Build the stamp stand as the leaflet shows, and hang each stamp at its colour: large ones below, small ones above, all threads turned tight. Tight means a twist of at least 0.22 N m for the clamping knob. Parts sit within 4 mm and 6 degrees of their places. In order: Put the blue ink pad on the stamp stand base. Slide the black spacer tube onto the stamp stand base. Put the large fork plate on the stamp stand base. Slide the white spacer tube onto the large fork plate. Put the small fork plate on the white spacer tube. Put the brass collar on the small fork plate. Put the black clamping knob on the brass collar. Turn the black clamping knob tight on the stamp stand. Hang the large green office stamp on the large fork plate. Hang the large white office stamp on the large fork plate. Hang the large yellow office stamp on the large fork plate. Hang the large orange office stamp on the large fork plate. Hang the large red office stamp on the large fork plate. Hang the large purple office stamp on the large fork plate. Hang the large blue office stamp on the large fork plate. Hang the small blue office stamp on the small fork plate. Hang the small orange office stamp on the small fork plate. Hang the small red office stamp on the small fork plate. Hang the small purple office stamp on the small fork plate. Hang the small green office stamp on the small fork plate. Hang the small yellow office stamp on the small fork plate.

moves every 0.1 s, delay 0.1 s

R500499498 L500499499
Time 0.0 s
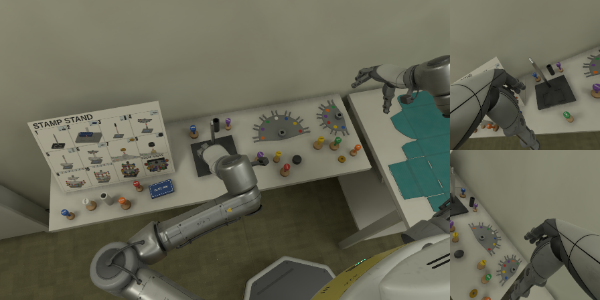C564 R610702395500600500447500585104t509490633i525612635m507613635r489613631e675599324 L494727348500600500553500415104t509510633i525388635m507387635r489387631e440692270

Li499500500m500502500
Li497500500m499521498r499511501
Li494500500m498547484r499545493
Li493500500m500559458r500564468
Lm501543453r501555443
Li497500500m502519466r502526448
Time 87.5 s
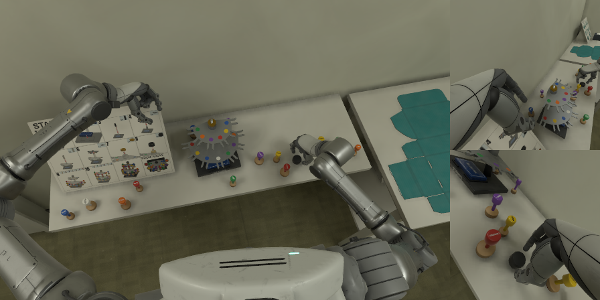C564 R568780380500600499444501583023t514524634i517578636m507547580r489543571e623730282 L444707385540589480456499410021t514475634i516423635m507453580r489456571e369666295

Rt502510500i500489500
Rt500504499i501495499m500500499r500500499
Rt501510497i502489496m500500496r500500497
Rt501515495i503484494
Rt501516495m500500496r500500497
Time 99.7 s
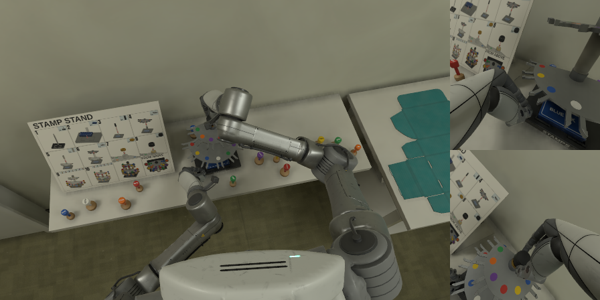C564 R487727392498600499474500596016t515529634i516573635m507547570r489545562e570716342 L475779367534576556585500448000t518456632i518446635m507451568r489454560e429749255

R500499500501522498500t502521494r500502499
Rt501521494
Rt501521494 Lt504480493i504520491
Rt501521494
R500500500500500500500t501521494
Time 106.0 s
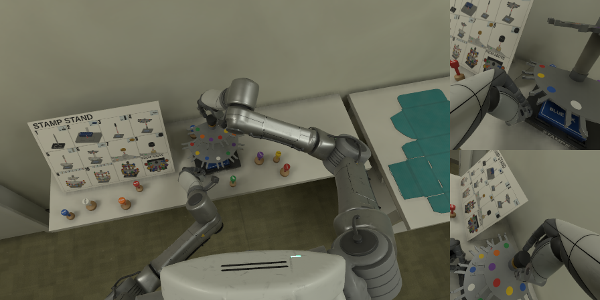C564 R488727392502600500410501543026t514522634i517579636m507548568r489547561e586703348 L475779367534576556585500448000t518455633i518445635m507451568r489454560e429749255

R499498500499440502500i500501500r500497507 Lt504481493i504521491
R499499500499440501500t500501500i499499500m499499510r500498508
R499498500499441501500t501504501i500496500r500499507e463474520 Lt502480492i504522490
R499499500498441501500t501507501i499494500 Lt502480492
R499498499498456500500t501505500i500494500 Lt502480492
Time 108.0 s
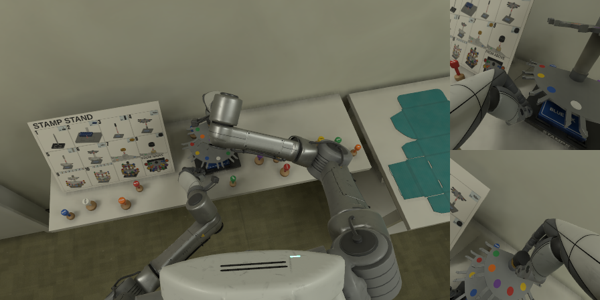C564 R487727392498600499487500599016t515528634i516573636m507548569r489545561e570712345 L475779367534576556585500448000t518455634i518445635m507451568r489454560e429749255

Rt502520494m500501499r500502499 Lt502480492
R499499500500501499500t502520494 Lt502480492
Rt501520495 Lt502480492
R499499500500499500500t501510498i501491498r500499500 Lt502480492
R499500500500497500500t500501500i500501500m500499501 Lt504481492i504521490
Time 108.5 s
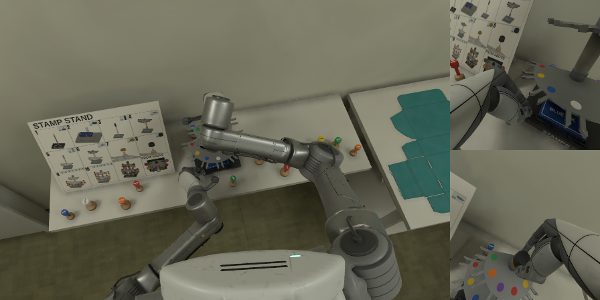C564 R487727392499600500492500600017t515528634i517573636m507549568r489547560e568713345 L475779367534576556585500448000t518455633i519445636m507451568r489454560e429749255

R499500499500491500500t500500499 Lt504482492
R500500499500483500500t500500499i500501500 Li504520491
R500500500500469500500t500499500i500501500
R500500500500454500500t500499500
R501500500500444500500t499495500i500504500m500500501r500500501 Li504521491
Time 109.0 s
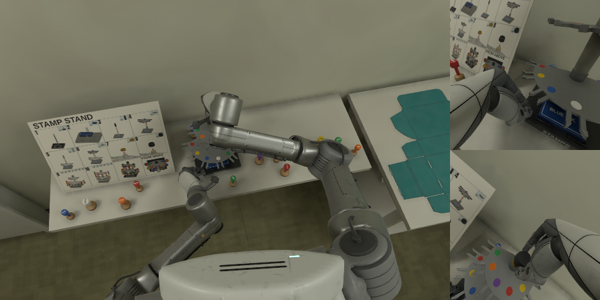C564 R487727392501600500452501588020t514525634i517576636m507548569r489546560e578709346 L475779367534576556585500448000t518455633i518445635m507451568r489454560e429749255

R501499500500440501500m500499506r500499506 Lt504481493
R500498500499440502500m500500506r500497507
R500498500499441502500t500499500m500500507r500498507 Lt502480492i504522490
R500498501499441502500m500500506r500499505 Lt502480492
R500499501499441501500t500501500i500498499m500500505r500500504e477473519 Lt502480492
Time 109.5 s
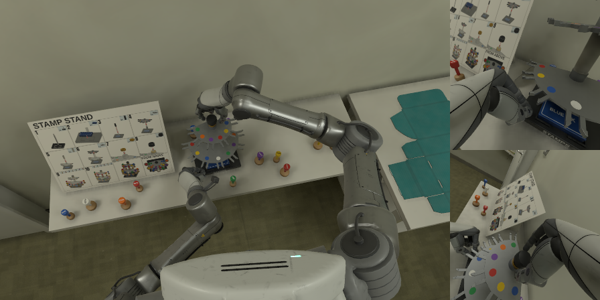C564 R488727392501600501400501502026t514521634i516580636m507547577r489543568e588692353 L475779367534576556585500448000t518455633i518445635m507451568r489454560e429749255

R499498500499440501500t501504500i500495499r500500503 Lt502480492
R498498499499440500500t501507500i500494500 Lt502480492
R498498499499456500500t502509500i500496500m500500501 Lt502480492
Rt501503500i500502500 Lt502480492
R500499499499510500500t499500500i500498500 Lt504481492i504521490
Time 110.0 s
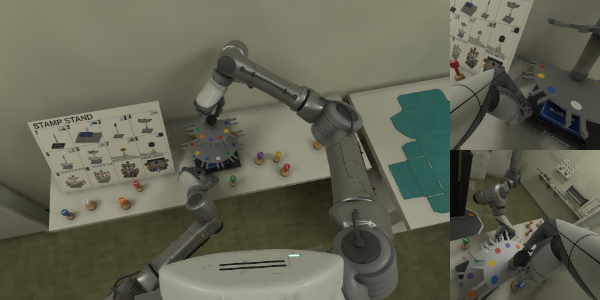C564 R487727392499600500429500430019t515526634i517576635m507547580r489543571e572684360 L475779367534576556585500448000t518455633i519446635m507451568r489454560e429749255

R500499499499535499500t501508498i501490498m500500498r500500498 Li504520491
R501500499499549500500t501517496i502481496m500500496r500500497 Lt504482492
R500500499500553500500t502521494i503479494r500500497
R500500499500554501500t501520494i502480494m500500497r500500497
R499500499500554501500t501520494i502479493m500500497r500500497e520523483 Lt504481493
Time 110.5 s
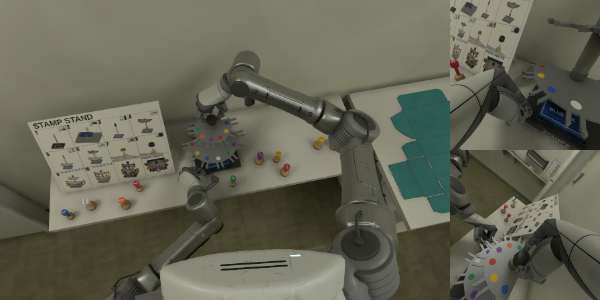C564 R488727392501600499400501499016t515528634i517574635m507547576r489543568e588691354 L475779367534576556585500448000t518456633i518445635m507451568r489454560e429749255

R499499499501554501500t501520495i502479494m500500497r500500497 Li504521491
R498499499501554500500t501519495m500500497r500500497
R499500500501554500500t501520495m500500497r500501497 Lt502480492i504522490
R499500500500554500500t501520494m500500497r500501497 Lt502480492
R499499499500554499500t501520494m500500497r500501497 Lt502480492
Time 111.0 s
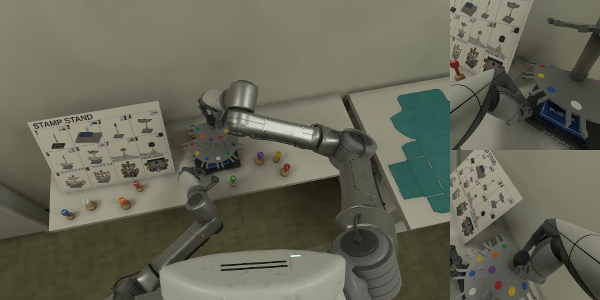C564 R488727392499600499441500581016t515528634i517573635m507547571r489544563e584704348 L475779367534576556585500448000t518455633i519445635m507451568r489454560e429749255

R499500500501554499500t501520494m500500497r500501498 Lt502480492
R499499500501541499500t501520494m500501498 Lt502480492
R499499499501521499500t501521494m500501498r500502499 Lt502480492
Rt502521494m500501499 Lt502480492
Rt502521494 Lt504481492i504521490
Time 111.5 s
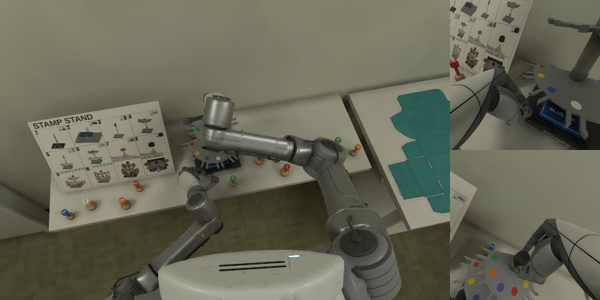C564 R487727392499600500492500600016t515528634i517573635m507548568r489546560e570710346 L475779367534576556585500448000t518455633i519445636m507451568r489454560e429749255

Rt502521494 Lt504482492
Rt501521494 Li504520491
Rt501521494
Rt501521494
R499500500t501521494 Li504521491
Rt501521494 Lt504481493
Rt501521494
Rt501521494 Lt502480492i504522490
Rt501515496i502485496 Lt502480492
R500500499500499500500t500504499i500496499 Lt502480492
R500501499500495500500t500499500i500501500 Lt502480492
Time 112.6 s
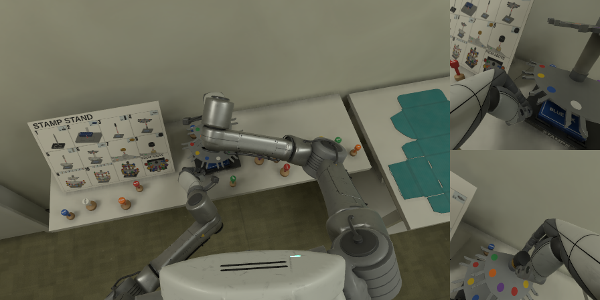C564 R487727392499600500492500600017t515528634i517573635m507548568r489547560e570710346 L475779367534576556585500448000t518455633i519445635m507451568r489454560e429749255

R500501499500487500500 Lt502480492
R500500500500476500500t500499500 Lt502480492
R500500500500461500500t500499500i501500500 Lt502480492
R500500500500448500500t499497500i500503500 Lt504481492i504521490
R501499499500442501500t499495500i500505500m500499504r500499503 Li504520490
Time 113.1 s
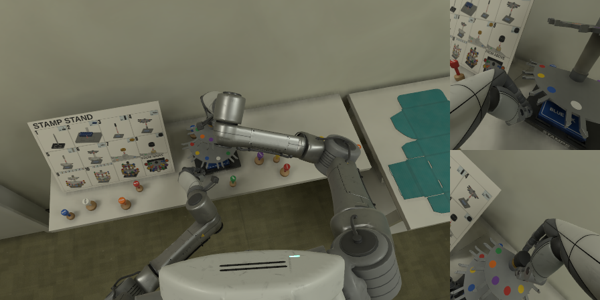C564 R487728392501600500443501582021t514525634i517576636m507548568r489547560e582705347 L475779367534576556585500448000t518455633i518445635m507451568r489454560e429749255

R501498500499440501500t499496500m500499506r500499506 Lt504482492i504520491
R500498500499440501500t500498500i500502500m500500507r500499506
R499499501499441502500m500500507r500499506
R499498501499441502500m500500506r500498505e484473517 Lt504481493i504521491
R499498501499441501500t501503500i500498500m500499505r500498504
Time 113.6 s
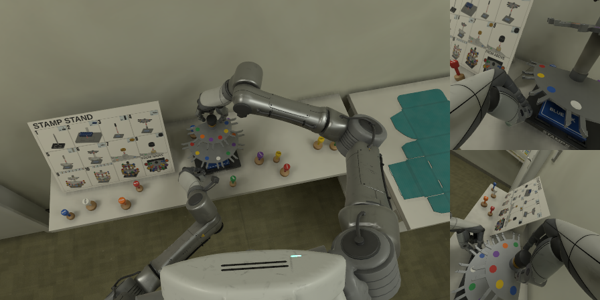C564 R488728392501600501400501492026t514521634i517580636m507547578r489544569e588688355 L475779367534576556585500448000t518455633i518445635m507451568r489454560e429749255

R498498499499440501500t501506500i500494500
R498498499499446501500t502509500m500500501r500500501
R498498499499468500500t501504500i500495500 Lt502480492i504522490
R499498499499494499500t500498500 Lt502480492
R500499499499523499500t500507498i500491498m500500499r500500499 Lt502480492
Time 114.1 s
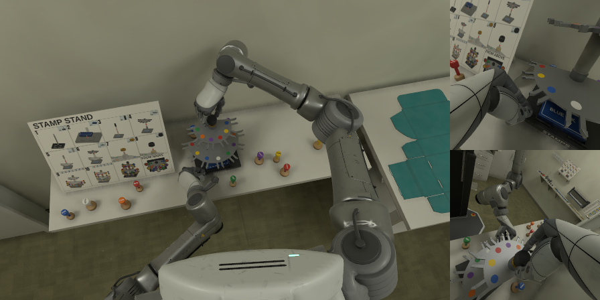C564 R487727392499600500427500431019t514526634i517575636m507547580r489543571e573682360 L475779367534576556585500448000t518455633i518445635m507451568r489454560e429749255

R501500500500543500500t502516496i502484496m500500497r500500497 Lt502480492
R501500500500552500500t502523494i503480494m500500496 Lt502480492
R500499499500554500500t502521495r500500497 Lt502480492
R500500499500554501500t501520494i502479493m500500497r500500497 Lt502480492
R499500499500554501500t501520494m500500497r500500497e515524485 Lt504481492i504521490
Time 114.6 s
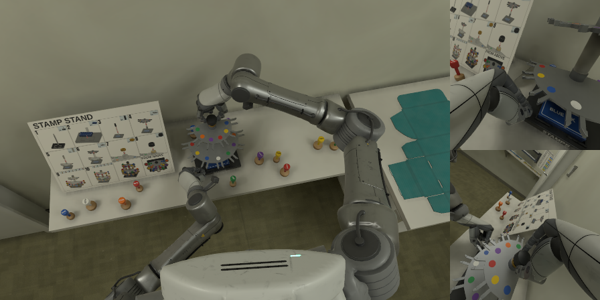C564 R488727392500600499402501518015t515529634i517574635m507547575r489543567e590689354 L475779367534576556585500448000t518455633i519445636m507451568r489454560e429749255

R499500499500553501500t501520494m500500497r500500497 Lt504482492
R499499499501554500500t501520495m500500497r500501497 Li504520491
R499499499501554500500t502520495m500500497r500501497
R499499500501554500500t501520495m500500497r500501497
R499499500501554499500t501520494i504478494m500500497 Li504521491
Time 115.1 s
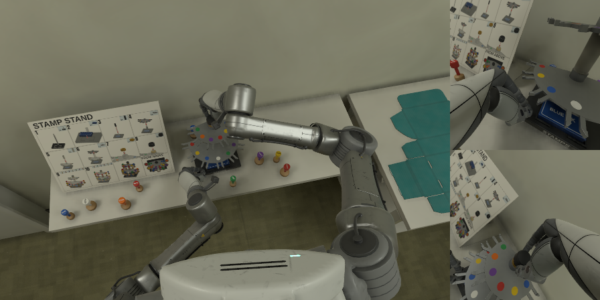C564 R488727392499600499448500586016t515529634i516574635m507547571r489545562e584703349 L475779367534576556585500448000t518455633i518445635m507451568r489454560e429749255

R499499500501550499500t501520494m500501497r500501498
R499499499501532499500t501520494 Lt504481493
Rt501521494m500501499r499502499 Lt502480492i504522490
Rt501521494i502479493 Lt502480492
Rt501520494 Lt502480492
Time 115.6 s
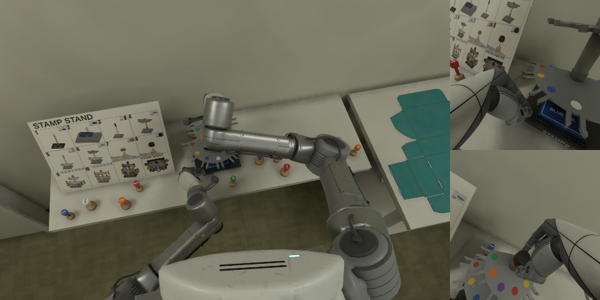C564 R488727392499600500493500600016t515528634i517573636m507548568r489547560e571708348 L475779367534576556585500448000t518455633i518445635m507451568r489454560e429749255

Rt501514496i502485496 Lt502480492
R500499500500498499500t500504499i501496499 Lt502480492
R500499500500495499500t500499500i501500500r500499500 Lt502480492
R499499500500487500500i500501500 Lt502480492
R499500500500476500500t500499500 Lt502480492
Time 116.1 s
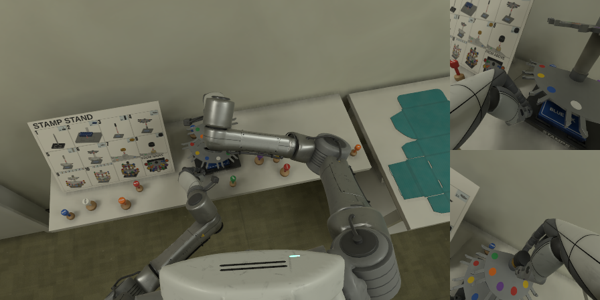C564 R487727392500600500484500599019t515526634i517575636m507548568r489546560e573707348 L475779367534576556585500448000t518455633i519445635m507451568r489454560e429749255

R500500500500461500500i501501500 Lt504481492i504521490
R501500500500448500500t500497500i501503500
R501499500500442501500t499495500i500505500m500499504r501499504 Lt504482492i504520491
R501499500499441502500t499496500i499504500m500499506r501498506
R500499500499440502500m500500507r501498508
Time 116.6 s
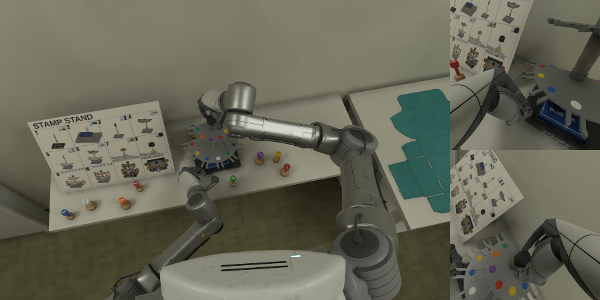C564 R488728391501600500410501543026t514521634i517580636m507547572r489544565e590696351 L475779367534576556585500448000t518455633i518445635m507451568r489454560e429749255

R500499501499441501500i499500500m500500507r500499506 Lt504481493i504521491
R500498501499441501500m500500506r500500505
R499498500499441501500t501503500i500497500m499500505
R498498499499440501500t501506500i500494500r500500502 Lt502480492i504522490
R498498499499446501500i500494500m500500501 Lt502480492
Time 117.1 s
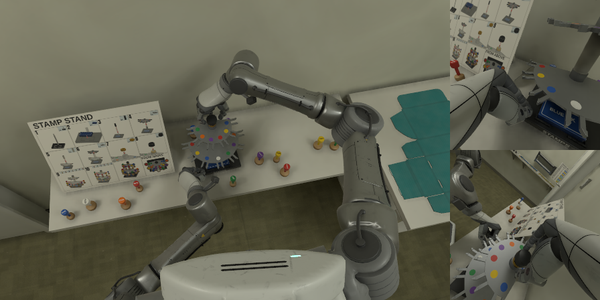C564 R488728392500600501412501452023t514524634i516578636m506547580r489544571e581682359 L475779367534576556585500448000t518455633i518445635m507451568r489454560e429749255

R498497499498467500500t501504500i500494500 Lt502480492
R499498499498494500500t501504500i500498499 Lt502480492
R500499499499523499500t500505499i500494499 Lt502480492
R501500500500543499500t501514497i501487497m500500497r500500497 Lt502480492
R501500500500552500500t502520494i503479494 Lt502480492
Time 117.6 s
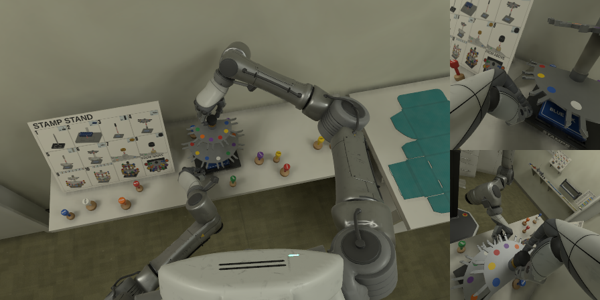C564 R488727392501600500407501462017t515528634i516574636m507547579r489544570e580682359 L475779367534576556585500448000t518455633i519445636m507451568r489454560e429749255

R500500500500554501500t501521494i503478493m500500496r500500497 Lt504481492i504521490
R500500499500554501500t502521494i504477493m500500497r500500497e528517485 Lt504482492
R499499499501554501500t501520494i503477493m500500497r500500497 Li504520491
R499499499501554500500t501520494m500500497r500500497
R499500499501554500500t501520494m500500497r500500497 Li504520491
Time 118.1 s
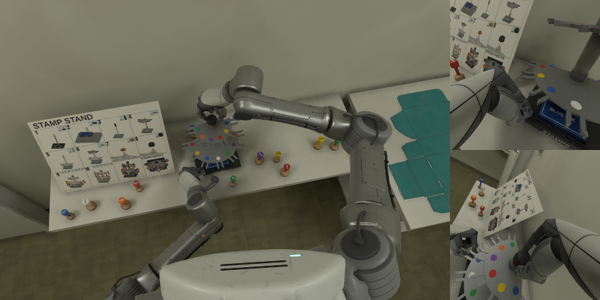C564 R488727392500600499415501553016t515529634i517573635m507547574r490544565e592690352 L475779367534576556585500448000t518455633i518445635m507451568r489454560e429749255

R499500499501554500500t502521494m500500497r500501497 Li504521491
R499499499501554500500t502521494m500500497r500501497
R499499500500555500500t502521494m500500497r500501497 Lt504481493
R499499500500550499500t502521494m500500497
R499499499501531499500t502521494m500501498r500501498 Lt502480492i504522490
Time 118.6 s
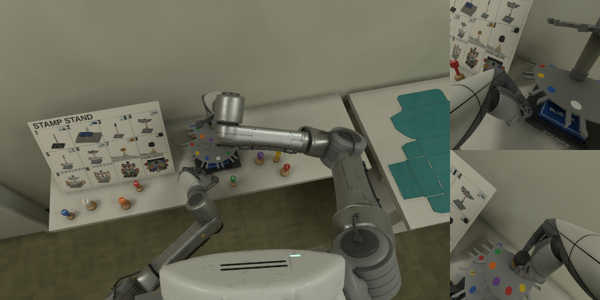C564 R487727392498600499488501599016t515528634i516573635m507547569r489545561e576704350 L475779367534576556585500448000t518455633i518445635m507451568r489454560e429749255

R499499499501512498500t502521494m500501498r499502499 Lt502480492
Rt501521494 Lt502480492
R500499500500501499500t501521494 Lt502480492
Rt501521494 Lt502480492
Rt501521494 Lt502480492
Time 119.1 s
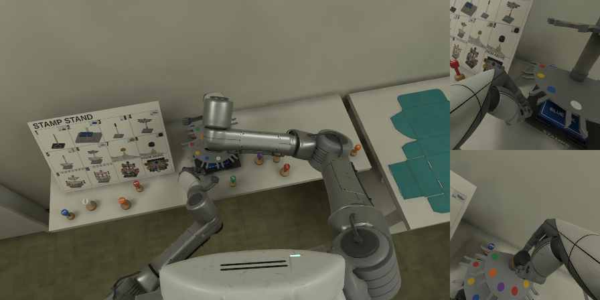C564 R487727392500600500493500600016t515528634i516573635m507548567r489547560e572705350 L475779367534576556585500448000t518455633i519445635m507451568r489454560e429749255

R500499500500499500500t501515496i502484496 Lt502480492
R500499500500498500500t500504499i500495499 Lt504481492i504521490
R500499500500494500500t500499500i500501500 Lt504482492
R499499499500487500500 Li504520491
R500500499500477500500i501501500
R500500500500461500500t500499500
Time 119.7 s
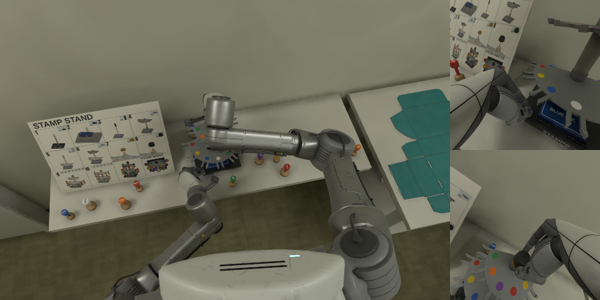C564 R487727392500600500475500597020t515526634i516576636m507548567r488547560e577703350 L475779367534576556585500448000t518455633i518445635m507451568r489454560e429749255

R500500500500448500500t499497500i500503500
R501499500500442501500t499495500i500505500m500499504r500498504 Lt504481493i504521491
R501499500499441501500i499504500m500498507r500499505
R500499500499440502500t500498500i500502500m500498508r500499506 Lt502480492
R499499500499441502500m500500507r501499506 Lt502480492i504522490
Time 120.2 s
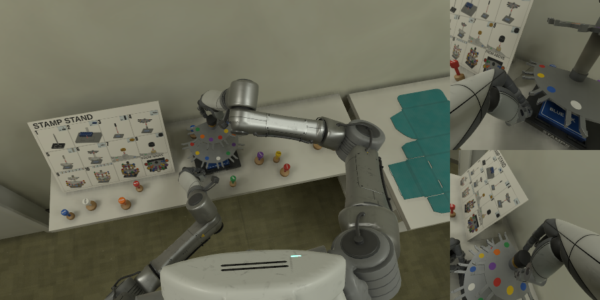C564 R488728392502600500410502543026t514521634i516580636m507547572r489545564e592688353 L475779367534576556585500448000t518455633i518445635m507451568r489454560e429749255

R499499501499441501500m499501506r501499505 Lt502480492
R499498500499441501500t501503500i500497500r501498505 Lt502480492
R498497499499440501500t501505500i500494500r500499503 Lt502480492
R498498499499446501500t501505500m500500501 Lt502480492
R498498499498467500500t501504500i500499500 Lt502480492
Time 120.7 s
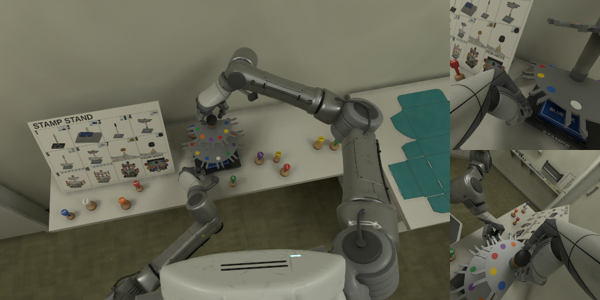C564 R488728392499600501417500444021t514525634i516577636m506547579r490543571e576679360 L475779367534576556585500448000t518455633i519445636m507451568r489454560e429749255

R499499499499494499500t501504500 Lt502480492
R500499499499524499500t500501500i500496499 Lt504481492i504521490
R500500499500545499500t501509498i501487497m500500499r500500498
R501500499500555500500t501517496i502480495m500500496r500500497 Lt504482492i504520491
R500499499500556501500t502520494i503477494r500500497
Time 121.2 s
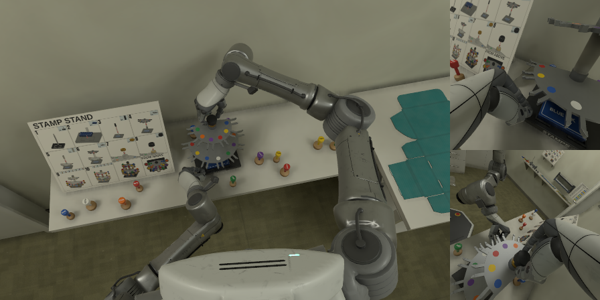C564 R488727392501600500407501464017t515528634i517575635m507547579r489543571e586680358 L475779367534576556585500448000t518455633i518445635m507451568r489454560e429749255

R499499499500556501500t502519494m500500497r500500497
R499499499501556501500t501519494m500500497r500500497 Lt504481493i504521491
R499499499501556501500t501519494i502478493m500500497r500500497e500532488
R499500499501557501500t501520494m500500497r500500497
R499499499501557500500t501519494m500500497r500501497 Lt502480492i504522490
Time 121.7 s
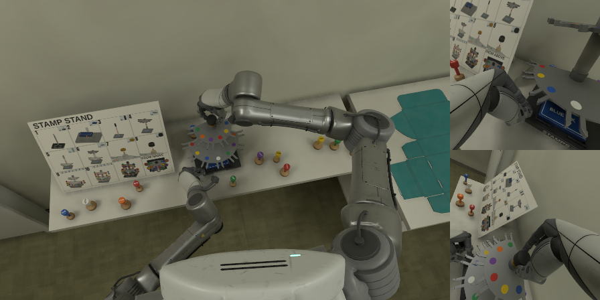C564 R488728392500600499425501566016t515529634i516574635m507547573r489544565e591692352 L475779367534576556585500448000t518455633i518445635m507451568r489454560e429749255

R499499500501557500500t501519494m500500497r500501497 Lt502480492
R499499500500557499500t501519494m500500497r500501497 Lt502480492
R499499500500552499500t501520494m500501497e450516501 Lt502480492
R499499499501533498500t501520495r500501498 Lt502480492
Rt501520495m500501498 Lt502480492
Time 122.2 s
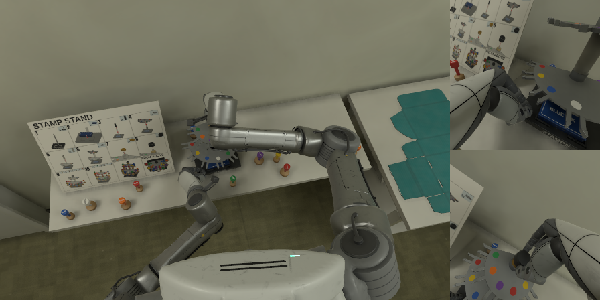C564 R487728392498600499498501600016t515528634i516573635m507548569r489545562e572702351 L475779367534576556585500448000t518455633i519445636m507451568r489454560e429749255

Rt501521495m500501499r500502499 Lt502480492
Rt501520494 Lt502480492
R500499500t501515496i503485496 Lt504481492i504521490
R500499500500498500500t500504499i501496499r500499500 Lt504482492
R500499500500495500500t500499500i500501500m500499500 Li504520491
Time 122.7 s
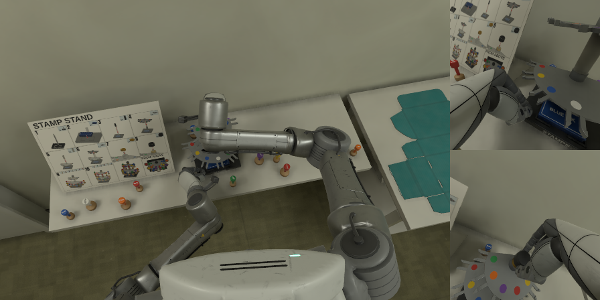C564 R487727392500600500503500600017t515528634i516573635m507549568r489547560e571702351 L475779367534576556585500448000t518455633i518445635m507451568r489454560e429749255

R500499500500487500500
R500499500500477500500t500499500i500501500
R500500500500464500500 Li504521491
R501500500500454500500t500497500i500503500
R501500500500449501500t499496500i500504500m500499504r500499504e541476501 Lt504481493
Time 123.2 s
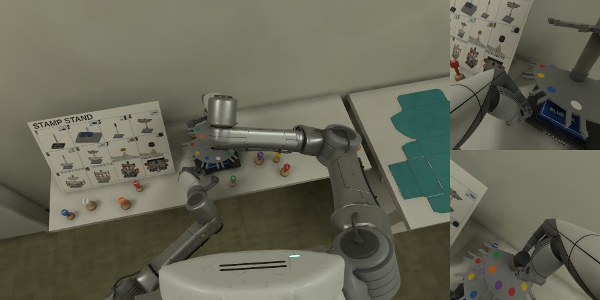C564 R487727392501600500464500593021t514525634i516576635m507548568r489546560e583698351 L475779367534576556585500448000t518455633i518445635m507451568r489454560e429749255

R500499500499448501500m500499507r500499506 Lt502480492i504522490
R500499500499448501500t500498500m500498508r500499506 Lt502480492
R500498500499448502500m500500507r500499506 Lt502480492
R500499500499448502500m500501506r500499505 Lt502480492
R499499500499448502500e487477512 Lt502480492
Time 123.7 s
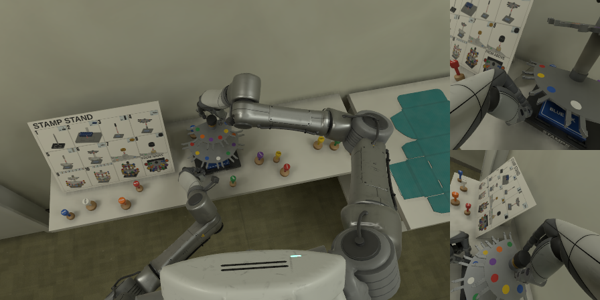C564 R488728392501600500404501528025t514522634i516580635m507546577r489544568e593682355 L475779367534576556585500448000t518455633i519445636m507451568r489454560e429749255

R499498500499448501500r500500502 Lt502480492
R499498499499448501500t500502500i500498500 Lt502480492
R498498499499448500500t501506500i500495500 Lt502480492
R498499499499452500500t501505500i500495500 Lt502480492
R498498499499472500500t501504500i500495500 Lt504481492i504521490
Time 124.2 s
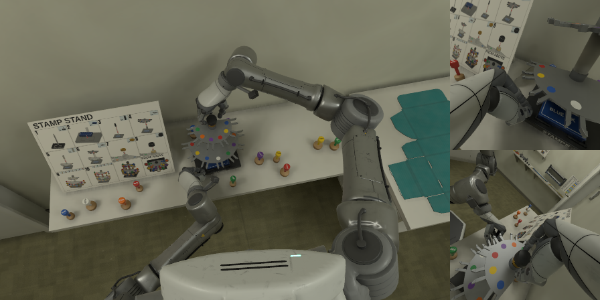C564 R488728392499600501419500442021t514525634i516577636m507547580r489544571e576677361 L475779367534576556585500448000t518455633i519445636m507451568r489454560e429749255

R499499499499497500500t500504500i500499500 Lt504482492
R500500499500525499500t500503499i500495499 Li504520491
R501500500500544499500t501511497i502488497m500500498r500500498
R500499499500554500500t502518495i503480494m500500496r500500497
R500499499500556501500t501519495i503478494r500500497 Li504521491
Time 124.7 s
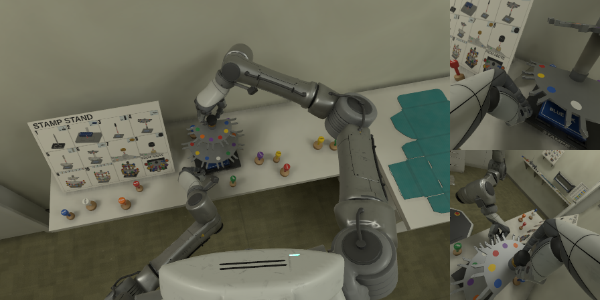C564 R488728392501600500407501464016t515529633i517575635m507547579r489544570e586678358 L475779367534576556585500448000t518455633i518445635m507451568r489454560e429749255

R499499499500556501500t501519495m500500497r500500497 Lt504481493
R499499499500556501500t501519495m500500497r500500497
R499499499501556501500t501519495m500500497r500500497 Lt502480492i504522490
R498499499501557501500t501519495m500500497r500500497 Lt502480492
R498499499501557500500t501519495m500500497r500501497 Lt502480492
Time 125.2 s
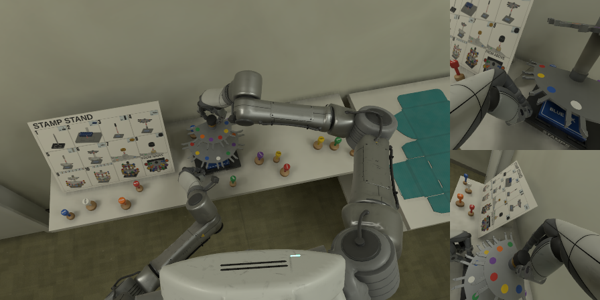C564 R488728392500600499419501558016t515529634i517574635m507547573r489544565e592688353 L475779367534576556585500448000t518455633i518445635m507451568r489454560e429749255

R498499499501557500500t501519495m500500497r500501497 Lt502480492
R498499500501556499500t501519495m500500497r500501497 Lt502480492
R498499500501552499500t502520494m500501497r500501498 Lt502480492
R499499499501533499500t502520494 Lt502480492
Rt502521494r500502499 Lt502480492
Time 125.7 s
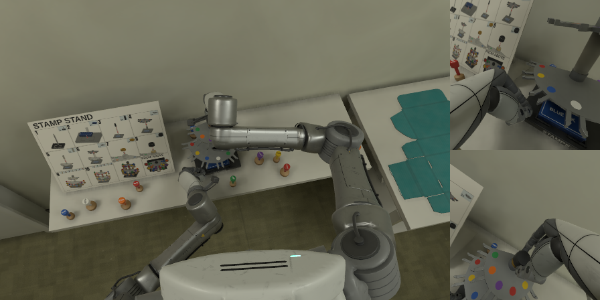C564 R488728392498600499499501600016t515528634i517573635m507548569r489545561e573700352 L475779367534576556585500448000t518455633i519445636m507451568r489454560e429749255

Rt502520494 Lt504481492i504521490
R499498500t502520494 Lt504482492
Rt501514496i502486496 Li504520491
R499499500500498499500t500504499i500496499r500499500
R499499500500494499500t500499500i500501500
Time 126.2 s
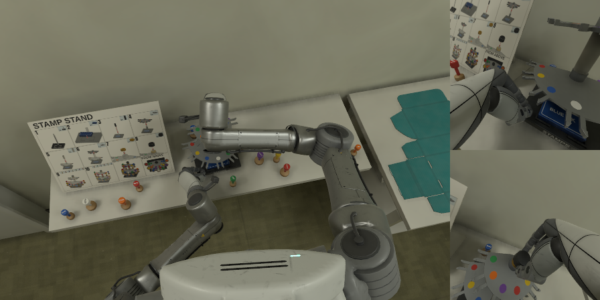C564 R488728392499600500502500600017t515527634i517573635m507548568r489547560e572700352 L475779367534576556585500448000t518455633i518445635m507451568r489454560e429749255

R499499500500487500500e514493502 Li504521491
R499499500500478500500i500501500 Lt504481493
R500500500500464500500t500500499i500501500
R501500500500454501500t499498500i500503500 Lt502480492i504522490
R502500500500449501500t499496500i500505500m500499504r500499504 Lt502480492
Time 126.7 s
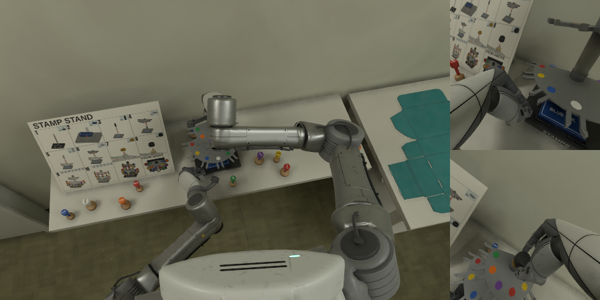C564 R487727392501600500455500590021t514525634i516576635m507548568r489546560e584694353 L475779367534576556585500448000t518455633i518445635m507451568r489454560e429749255

R501500500500448501500t499496500i500504500m500499506r500498506 Lt502480492
R500499500499448501500t500498500m500500506r500497507 Lt502480492
R500499500499448501500m500500507r500499506 Lt502480492
R500499500499448501500m500500506r500500505 Lt502480492
R500499501499448502500 Lt502480492
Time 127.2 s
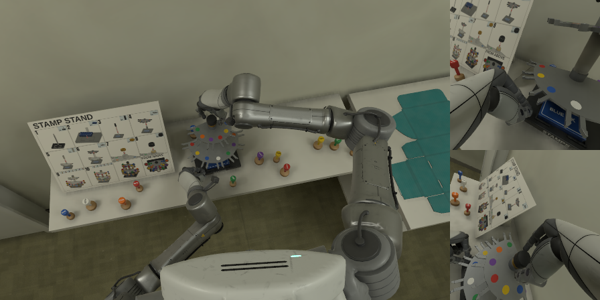C564 R488728392501600501404501528026t514521634i516580635m507547576r489543568e593679356 L475779367534576556585500448000t518455633i519445636m507451568r489454560e429749255

R500498500499448501500r500500502 Lt502480492
R499498499499448501500t500502500i500498500m500500501 Lt504481492i504521490
R498499499499448500500t501505500i500494500 Lt504482492
R498499499499453500500t501508500 Li504520491
R498498499499472500500t501504500i500495500
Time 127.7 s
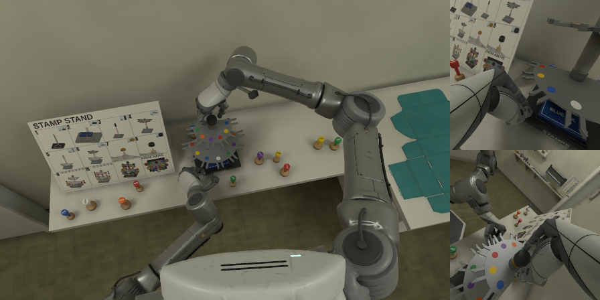C564 R488728392499600501419500442022t514524634i516577636m507547580r489543571e576674361 L475779367534576556585500448000t518455633i518445635m507451568r489454560e429749255

R499499498499496499500t501503500i500500499 Li504520491
R501500499499524499500t500504499i500494499
R501500499499545499500t501512497i502487497m500500498r500500498 Li504521491
R501500500500555500500t502520495i503479495m500500496r500500497 Lt504481493
R500500500500557500500t501519495i503478494r500500497 Lt502480493
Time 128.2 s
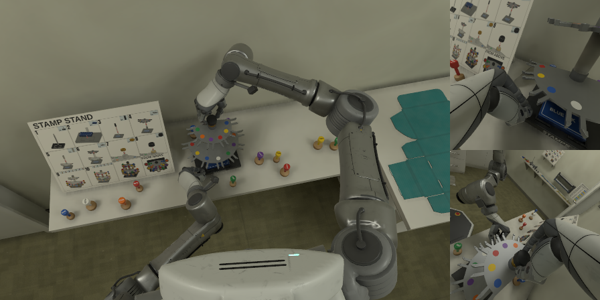C564 R488727392501600500407501464017t515528634i517574635m507547579r489544570e586675359 L475779367534576556585500448000t518455633i518445635m507451568r489454560e429749255

R500500499500556501500t501519495m500500497r500500497 Lt502480493i504522490
R499500498501556501500t501519494i502478493m500500497r500500497 Lt502480492
R499499499501556501500t501519494m500500497r500500497 Lt502480492
R499500499501557501500t501519494m500500497r500500497 Lt502480492
R499500499501557501500t501520495m500500497r500501497 Lt502480492
